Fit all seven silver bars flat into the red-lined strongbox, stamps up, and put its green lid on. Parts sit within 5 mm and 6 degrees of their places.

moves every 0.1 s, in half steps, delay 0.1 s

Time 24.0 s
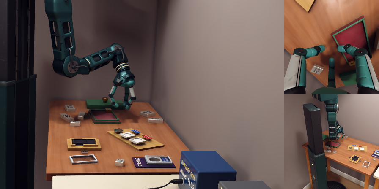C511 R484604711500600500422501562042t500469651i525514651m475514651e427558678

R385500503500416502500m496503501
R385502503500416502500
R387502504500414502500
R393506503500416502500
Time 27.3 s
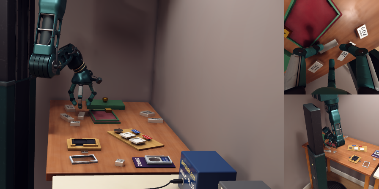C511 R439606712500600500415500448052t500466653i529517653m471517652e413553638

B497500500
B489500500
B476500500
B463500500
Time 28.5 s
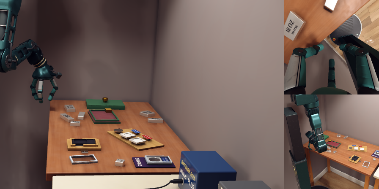C511 R390606726501600500415500447052t500466653i529517653m471517652e367553651

B454500500
B465500500
B477500500
B489500500
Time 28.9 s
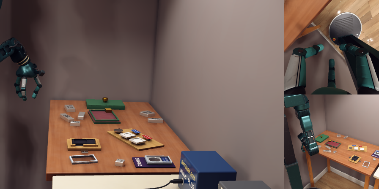C511 R372606731501600500415501447052t500466653i529517653m471517652e347553656

hold
hold
hold
hold
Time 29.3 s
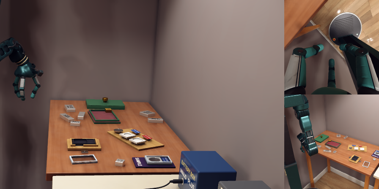C511 R371606731500600500415500447052t500466653i529517653m471517652e345553657

hold
R498498500t500503500i498499500m501499501
R502496500500502500500t500503499i496498498m503498499
R511492495500510500500t500510497i487493495m511493496
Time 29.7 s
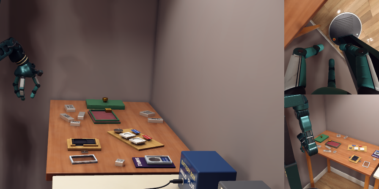C511 R371606731501600500415500447050t500467653i529516653m471517653e345553657

R523490492500524500500t500502499i497498499m503498499
R545494484500548500500t500507498i492495497m508495497
R568498476500568500500t500496502i506503503m496503503
R590498466500582500500m496502502
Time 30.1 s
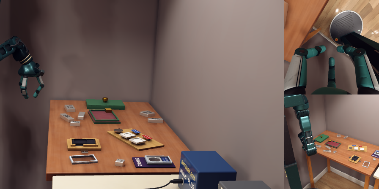C511 R378604728500600500405500470034t500473651i521512650m478512650e342554659

R606498461500590500500
R615500458500594498500
R617500458498594499500
R615500458498592499500
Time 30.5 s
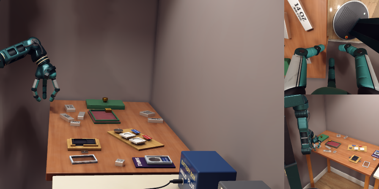C511 R399604720500600501405500533045t500469653i526515653m474515652e340557674

R615500456498592499500
R615500456498594499500
R613502459498592499500
R600512464500588498500
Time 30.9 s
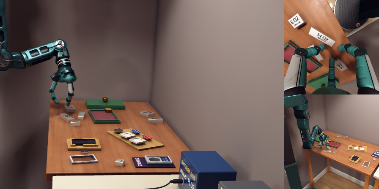C511 R423604712500600500446499584045t500469653i527515653m474515652e356559691

R585522468500578500500
R556528477498558500500
R532530488498536499500
R513524495500516498500
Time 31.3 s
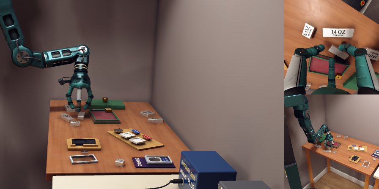C511 R439609706499600500493500600045t500469653i527515653m474515652e376554698

R504514499
R500506500500500500500
hold
hold
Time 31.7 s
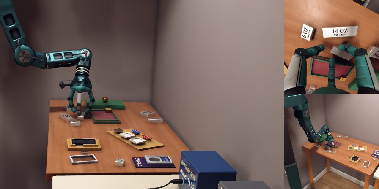C511 R440612705500600500497500600045t500469653i527515653m474515652e378553698

hold
hold
hold
R498502500
R500508500
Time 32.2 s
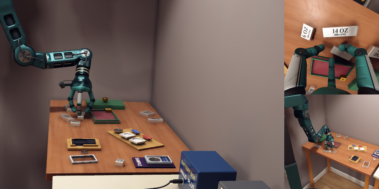C511 R440612706500600500497500600045t500469653i527515653m474515652e378553698

R500516500
R502522500
R500526500
R500526500
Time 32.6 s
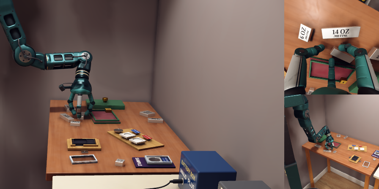C511 R440616706500600500497500600045t500469653i527515653m474515652e378553698

R500520500
R502512500
hold
hold
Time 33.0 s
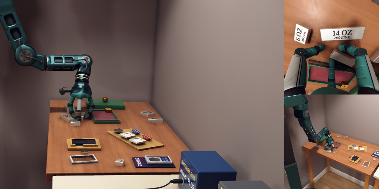C511 R440619706500600500497500600045t500469653i527515653m474515652e379553699

Rt500503500i497498500m502499500
Rt500506500i495497500m504498500
hold
Rt500506500i495497500m504498500
Rt500506500i495497500m504498500
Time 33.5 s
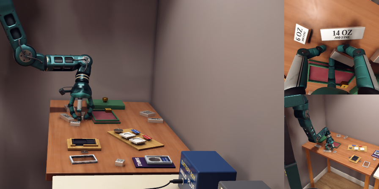C511 R440619706500600500497500600036t500474653i523513653m477513652e379553699

Rt500505500i495497500m504498500
Rt500506500i495497500m500500499
Rt500505500i499499500m499500500
Rt500505500
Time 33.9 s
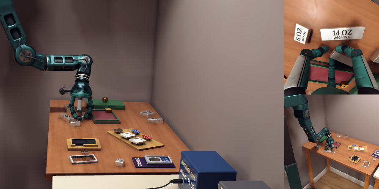C511 R440619706500600500497500600028t500481653i519511653m478513653e379553699

R500502500t500505500i500500499
Rt500505500
Rt500505500
Rt500506500
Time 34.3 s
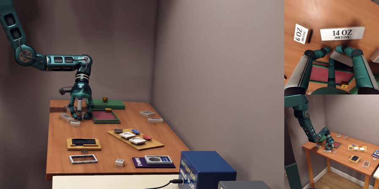C511 R440619706500600500497500600025t500487653i520511653m477513653e379553699

Rt500505500
Rt500506500
Rt500502498i496498498m504498498
Rt500504497i492495497m509495497
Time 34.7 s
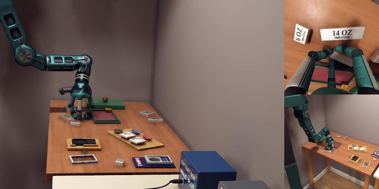C511 R440619706500600500497500600020t500494653i520511653m477513653e379553699

Rt500504496i490494496m511494496
hold
Ri491495496
hold
Rt500502499
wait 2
R500498500
R500496500
R500488502
R499480504
R501474504
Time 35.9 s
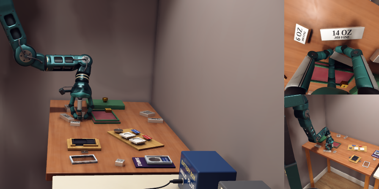C511 R440619706500600500497500600017t500496650i518510652m479512652e379553699

R500470500
R501468498
R501470496498500500500t500501500m510495496
R505470497496496499500
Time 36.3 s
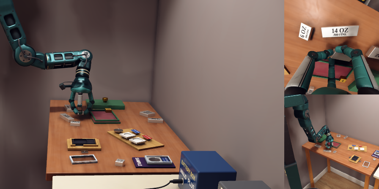C511 R440613706500600500497500600016t500497650i518510652m479512652e378553698

R508470498491490498500i490495495
R510474499483482498500
R511476503477474498500
R508478508470468495500
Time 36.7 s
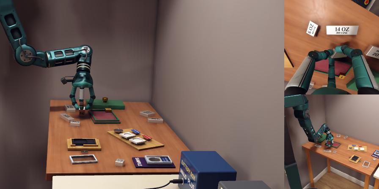C511 R441607705501600493490507599016t500497650i518510652m479512652e379553700

R504480509463464491500m510495495
R499484511457462486500m510495495
R495486512457460484500t500499500m510495495
R489490513458464480500i490495495m510495496
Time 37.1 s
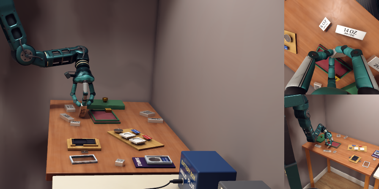C511 R443603706512594469468533589015t500497650i518510652m479512652e375553704

R485494512459468477500i490495495m510495496
R479498516463476478500t500502499i491495496m509495496
R478500518468482481500
R477502522476490486500
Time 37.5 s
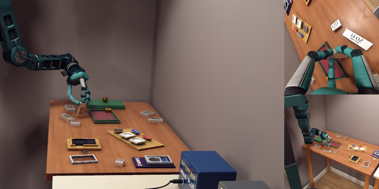C511 R441601709534579449457562566016t500496650i518510652m479512652e367555704

R478504526483496490500
R480506526490502494500
R482510525495502497500
R481512523
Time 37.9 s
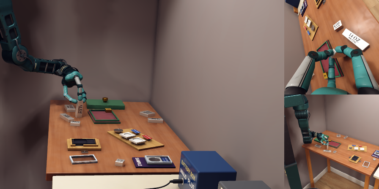C511 R437601714544567440461574554015t500497649i518510652m479512652e366554708

R481516521
R483522521
R482528519
R487532516t500501500i493496497m507496497
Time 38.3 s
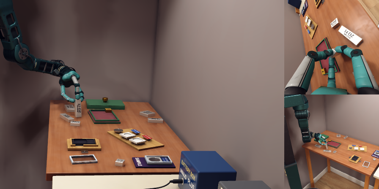C511 R433601719545565439462576553016t500496649i518510652m479512652e367553713

R492532508i495497498m505497498
R498530500
R503528495
hold
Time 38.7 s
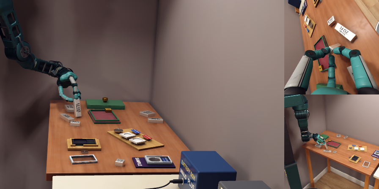C511 R430603723546565439463576553013t500487653i512507650m485508649e367552716

R505526488
hold
hold
R504516493504498507500t500508497i501501500m499500501
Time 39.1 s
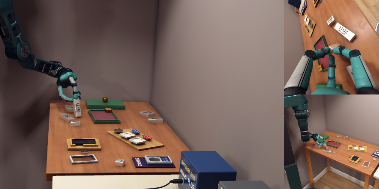C511 R430603724546565439463576553013t500487653i512507650m485508649e367551717

R501506498504496507500t500501498i503502501m498501502
R501502498t500493500i506504503m496502503
R504502499t500489500i506504502m496502502
Rt500489501i505503502
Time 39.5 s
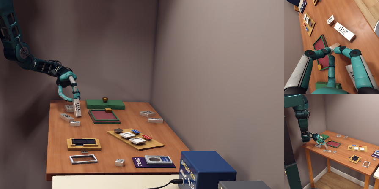C511 R430603724546566440460575553016t500487652i515508651m483510651e366553715

R500498502t500492500
R498498500t500498500
R498502500502500501500t500501500
R499506502
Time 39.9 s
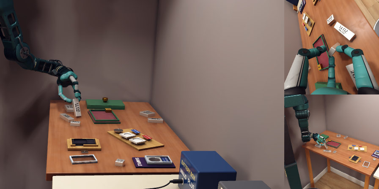C511 R430603724545567441460574553030t500475652i520512653m481511652e366553715

R499510504503500503500i499499500
R498512507505500505500
R496512507507500504500
R494510508507500502500
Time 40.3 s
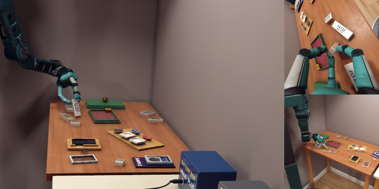C511 R429605725543569442458572555029t500477653i520512653m481511652e366552715

R493512506505500505500i498499499
R497510505505500505500
R499508502505500503500
R499504502i498499499
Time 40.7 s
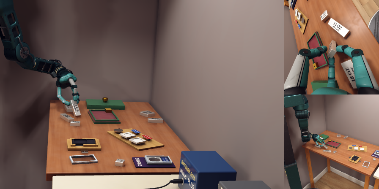C511 R428607727541573445456568558029t500477653i520512653m480511652e366552715

R498502500500500502500i497499499
hold
Rm502499500
hold
